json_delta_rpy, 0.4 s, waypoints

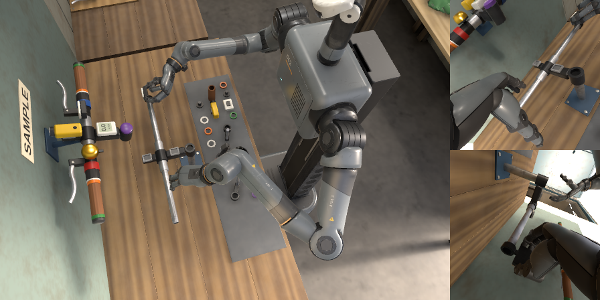R 586 -268 1060, 95 -1 -33, 1 100 2, 39, tips 18 19 123, 26 75 125, 6 75 124, -14 43 57. L 501 148 1105, 1 0 -100, -93 38 -1, 96, tips 17 13 122, 29 -106 123, 6 -107 125, -18 -107 121. Base. Camera 528 533 2210, -14 -39 -91, -96 26 3

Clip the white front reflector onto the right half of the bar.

{"right": {"position": {"x": 0.2, "y": 10.6, "z": 0.2}, "rotation": {"roll": 0.0, "pitch": -0.1, "yaw": 0.0}, "grip": 0.25, "thumb": {"thumb_x": 6.3, "thumb_y": 49.1, "thumb_z": -22.1}, "index": {"index_x": -2.0, "index_y": -27.9, "index_z": -8.9}, "middle": {"middle_x": 0.0, "middle_y": -26.3, "middle_z": -10.9}, "ring": {"ring_x": 0.1, "ring_y": 0.1, "ring_z": 0.0}}, "left": {"position": {"x": 0.0, "y": -0.1, "z": 0.0}, "thumb": {"thumb_x": -0.1, "thumb_y": -0.1, "thumb_z": 0.0}, "index": {"index_x": 0.0, "index_y": 0.1, "index_z": 0.0}, "middle": {"middle_x": 0.0, "middle_y": 0.1, "middle_z": 0.0}, "ring": {"ring_x": 0.0, "ring_y": -0.1, "ring_z": 0.0}}}
